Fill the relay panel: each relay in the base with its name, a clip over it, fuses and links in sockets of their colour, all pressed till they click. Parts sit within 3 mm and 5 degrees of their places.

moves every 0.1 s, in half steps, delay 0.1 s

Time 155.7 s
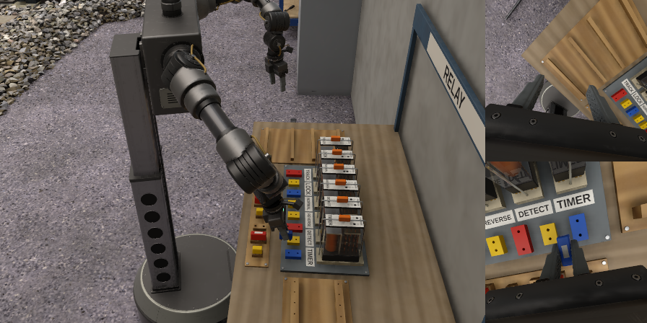C537 R535795541531595497490500400017e504684495 L538747720509599505548500412071e511654768

R515528481e510510510
R503514495
hold
hold
hold
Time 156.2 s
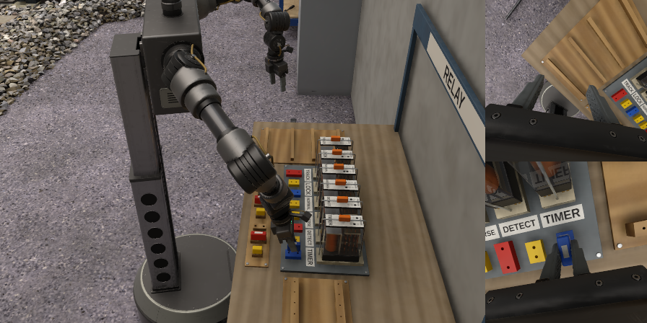C537 R540800535532595497490500400017e504685496 L538747720509599505548500412071e511654768

R500500500
hold
R500500498
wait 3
R500506500
R500514502
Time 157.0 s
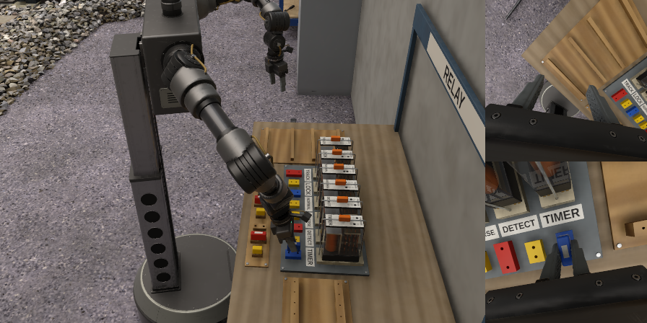C537 R540800535532595497490500400017e504685496 L538747720509599505548500412071e511654768

R500524502
R500528502
R500534500
R500536500
R500534500
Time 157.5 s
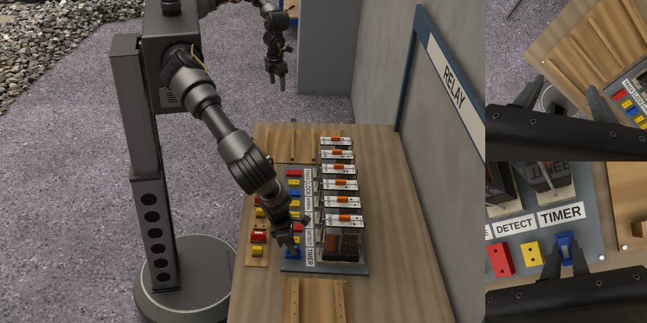C537 R540804536532595497490500401017e505688498 L537747720509599505548500412071e511654768

hold
R498526500
R498514500
R498506500
R498500500
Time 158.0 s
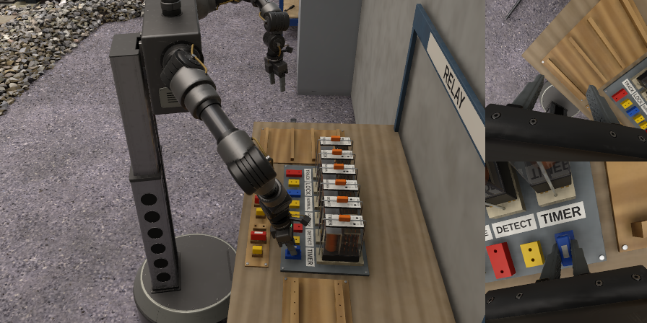C537 R540804536532595497490500401017e505689497 L537748720509599505548500412071e511654768

hold
hold
hold
hold
hold
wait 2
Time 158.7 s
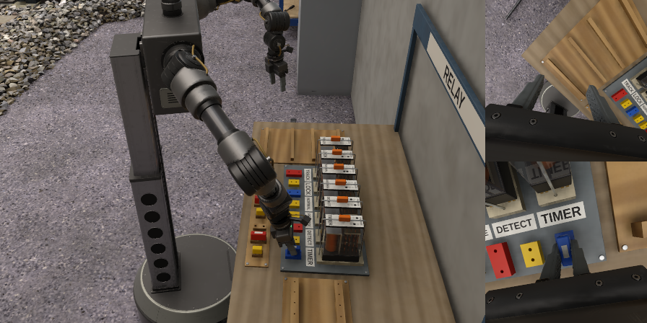C537 R540804536532595497490500400017e505688497 L538747720509599505548500412071e511654768

R498498500
hold
hold
R498500500500500502515
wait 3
R500498500
hold
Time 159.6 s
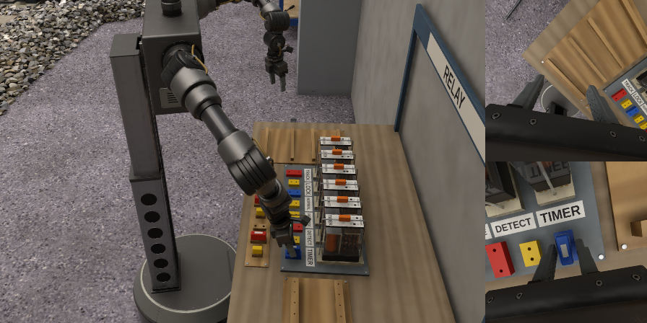C537 R539804535532595497490500400032e505688497 L538747720509599505548500412071e511654768

R500486500
R500464500
R492450500
R477454503
R447470507
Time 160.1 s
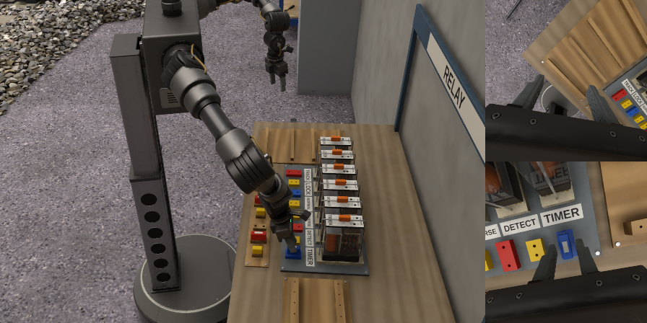C537 R539797535532595497490500400032e503685495 L538747720509599505548500412071e511654768

R416486510
R393498511e459502481
R389506512e460510485
R403518513
R426534508
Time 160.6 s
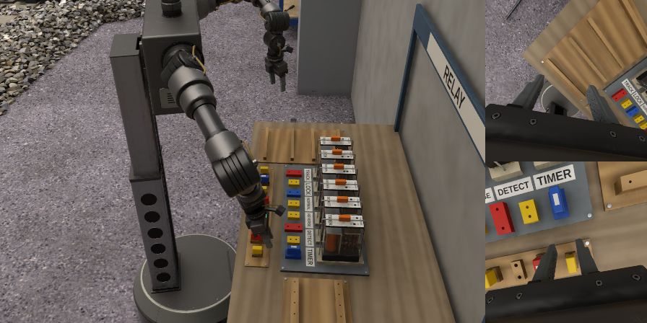C537 R517795538531595496490500401032e495683490 L538747720509599505548500412071e511654768

R458546505
R483550502
R498540502
R500522500
hold
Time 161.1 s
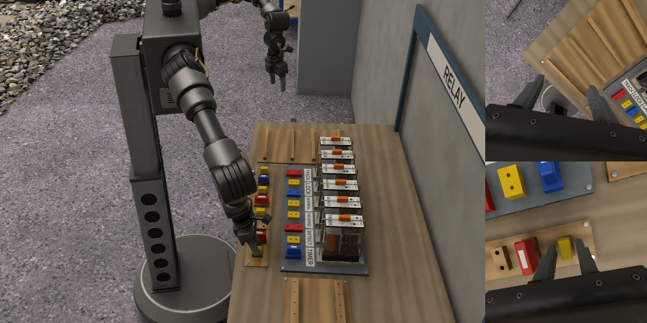C537 R509805538531595496490500401032e493692492 L538747720509599505548500412071e511654768

hold
hold
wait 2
R502500500
hold
R502500500
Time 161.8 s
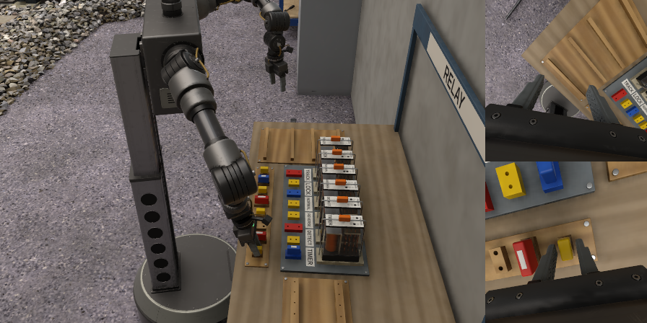C537 R509805538531595497490500401032e493692493 L538747720509599505548500412071e511654768

hold
hold
R500500500500500500476
hold
hold
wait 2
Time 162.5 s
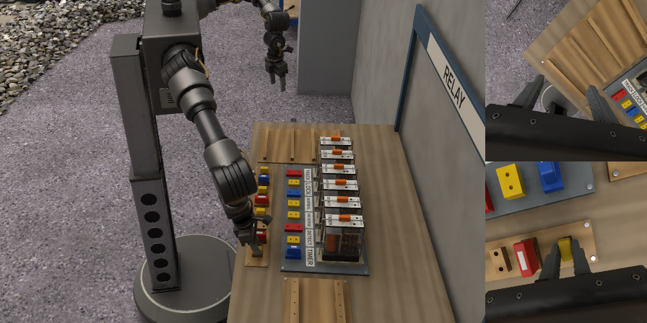C537 R510805538531595497490500401017e493692493 L538747720509599505548500412071e511654768

hold
R500486500
R502462500
R519446506
R547448519
R577462530e550480515
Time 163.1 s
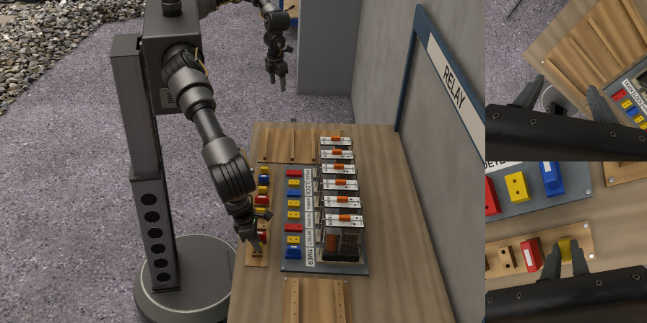C537 R510800539531595497490500401016e492688490 L538747720509599505548500412071e511654768

R602480539
R612496541
R612508541500500502500
R587518534
R558528523
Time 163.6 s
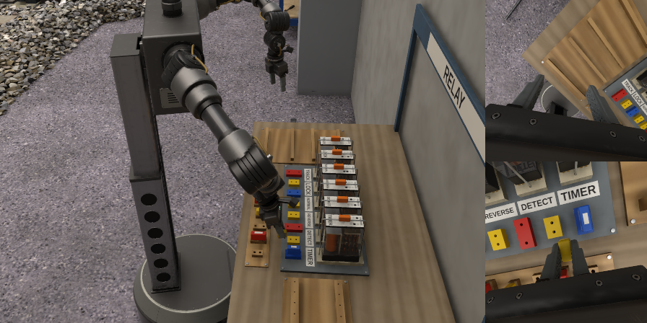C537 R533795548531595497490500400016e507687498 L538748720509599505548500412071e511654768

R528528512
hold
hold
hold
hold
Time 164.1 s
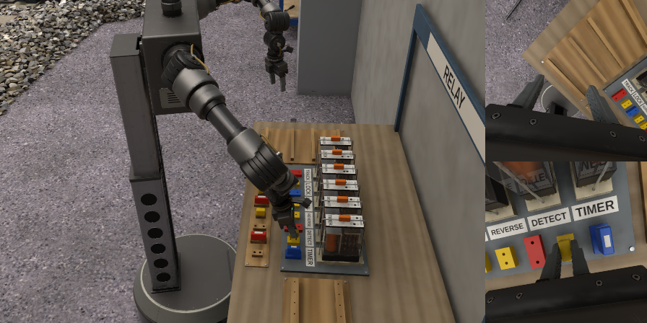C537 R542800551531595497490500400016e512691504 L538747720509599505548500412071e511654768

hold
R498500500
hold
R498500500
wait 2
R500506500
R502514502
R500524502
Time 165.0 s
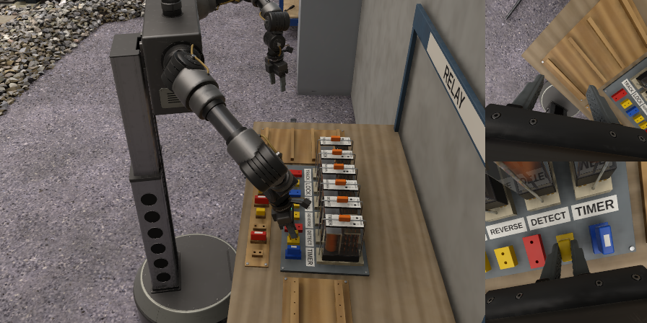C537 R541800551531595497490500400016e512691504 L538747720509599505548500412071e511654768

R500530500
R500532500e505516513
R500530500e507514514
R498534500
hold
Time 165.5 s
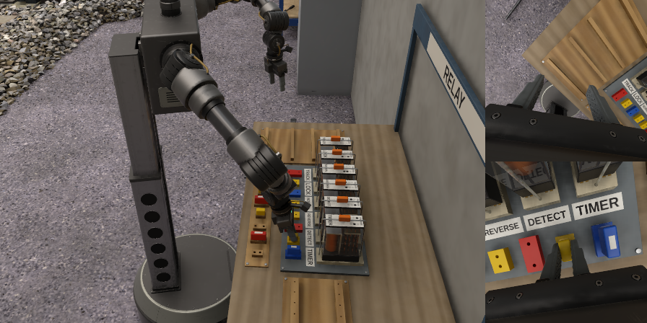C537 R541804551532595496490500400016e513693506 L537747721509599505548500412071e511654768

R498526500
R498516500
R498508500
R498502500
R498500500
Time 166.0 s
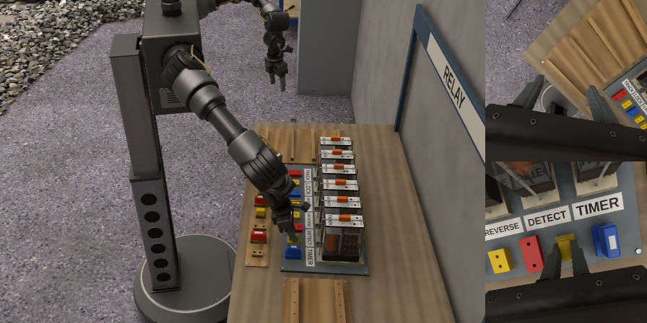C537 R542804551532595497490500400016e513693506 L538748720509599505548500412071e511654768

hold
hold
R498500500502500502515
hold
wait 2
R500496500
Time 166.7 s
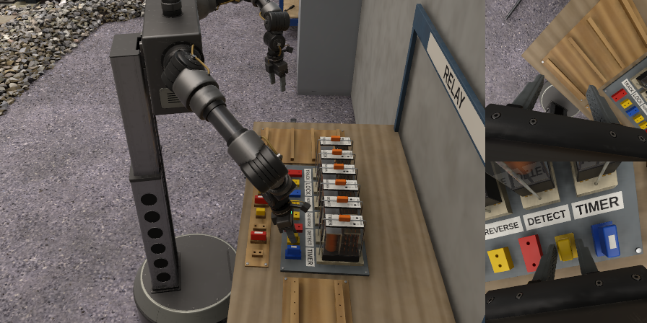C537 R541804551532595497490500400031e513693505 L538747720509599505548500412071e511654768

R500478500
R496458501
R474452505
R445462508
R414476509
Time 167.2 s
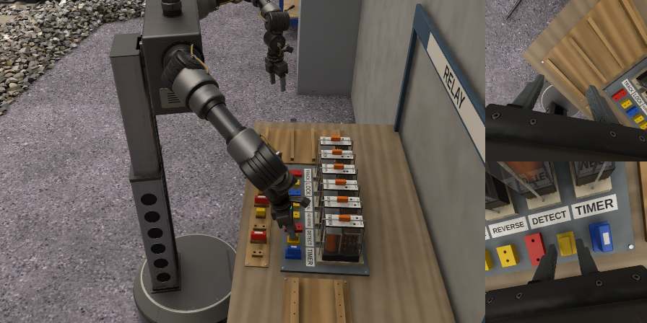C537 R541799551531595497490500400031e512690503 L538747720509599505548500412071e511654768

R397488512e466508480
R393500513e461518483
R401510513e462524487
R428526509
R458542505
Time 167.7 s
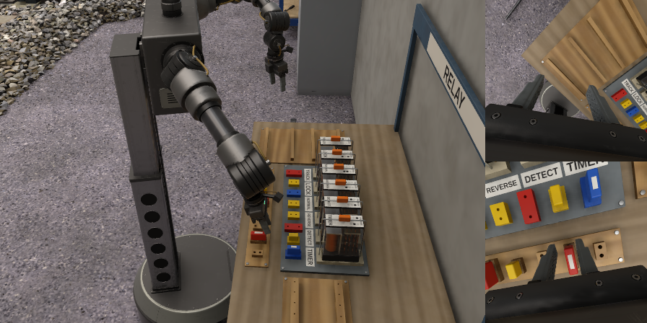C537 R516795554531595497490500401031e503692498 L538747720509599505548500412071e511654768

R483550502
R496546501
R500530502
hold
hold
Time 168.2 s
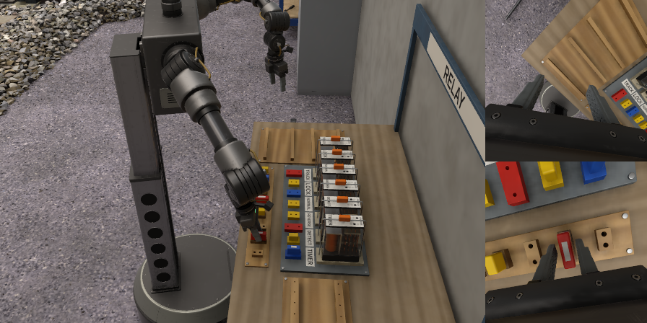C537 R511805555531595497490500401031e501699500 L538747720509599505548500412071e511654768

hold
hold
R502500500500500500476
hold
hold
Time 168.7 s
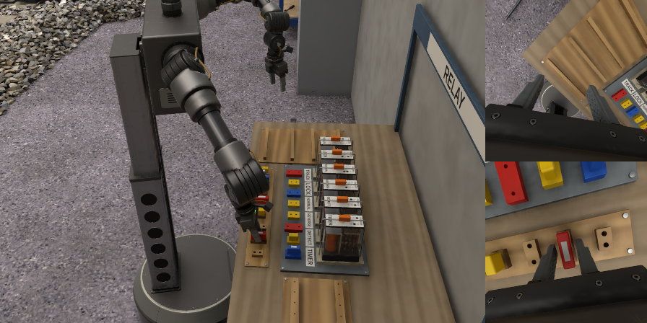C537 R511805555531595497490500401031e501699500 L538747720509599505548500412071e511654768

hold
hold
hold
R500486500
R502464500
R519450506
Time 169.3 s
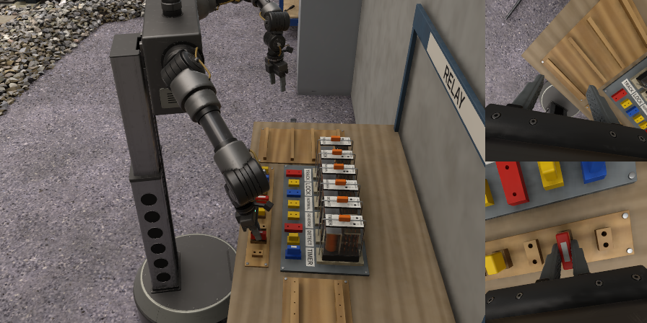C537 R511804555531595497490500400017e501699500 L538747720509599505548500412071e511654768

R545454518
R577468530e561482530
R600482537e579490550
R612496539
R610504541
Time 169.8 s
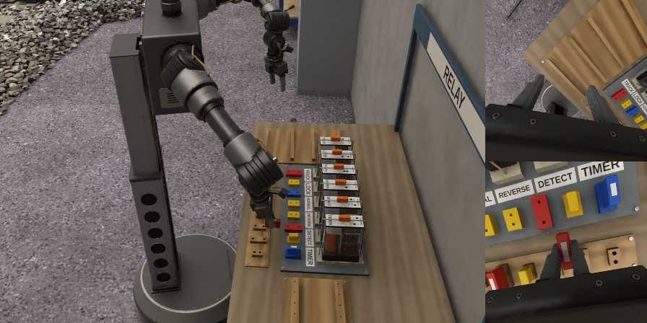C537 R527796561531595498490501400017e510694503 L538747720509599505548500412071e511654768

R589514534
R560522524
R530524511
R511514505
hold
